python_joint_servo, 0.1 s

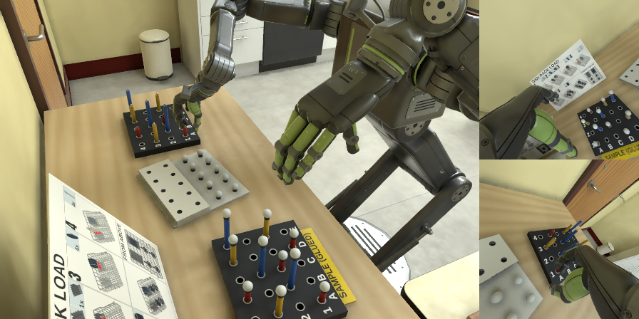R joints 100 28 -110 97 -113 96 -54, 524 -183 93, -2 0 -100, 54 -84 -1, 26, tips 15 26 124, 24 68 125, 6 68 126, -10 40 66, -22 39 60. L joints 104 67 -64 97 -98 96 -152, 477 370 359, 0 0 -100, -100 0 0, 96, tips 15 12 123, 21 -106 124, 4 -106 125, -13 -107 122, -28 -104 102. Torso joints 371. Base. Camera 736 717 678, -30 -73 -61, -93 38 0
right.servo_j([1.740, 0.494, -1.926, 1.695, -1.967, 1.669, -0.941])
right.gripper.move(0.026)
right.move_thumb(0.015, 0.026, 0.124)
right.move_index(0.024, 0.068, 0.125)
right.move_middle(0.006, 0.068, 0.126)
right.move_ring(-0.010, 0.040, 0.066)
right.move_little(-0.022, 0.039, 0.060)
left.servo_j([1.820, 1.165, -1.114, 1.699, -1.713, 1.679, -2.652])
left.gripper.move(0.096)
left.move_thumb(0.015, 0.012, 0.123)
left.move_index(0.021, -0.106, 0.124)
left.move_middle(0.004, -0.106, 0.125)
left.move_ring(-0.013, -0.107, 0.122)
left.move_little(-0.028, -0.104, 0.102)
torso.move(0.371)
base.move(0.000, 0.000, 0.000)

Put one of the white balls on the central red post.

right.servo_j([1.702, 0.382, -1.917, 1.570, -1.991, 1.609, -1.012])
right.move_thumb(0.014, 0.026, 0.124)
right.move_index(0.025, 0.068, 0.125)
right.move_middle(0.006, 0.068, 0.125)
right.move_ring(-0.010, 0.040, 0.065)
right.move_little(-0.021, 0.039, 0.060)
left.servo_j([1.820, 1.165, -1.113, 1.700, -1.713, 1.680, -2.650])
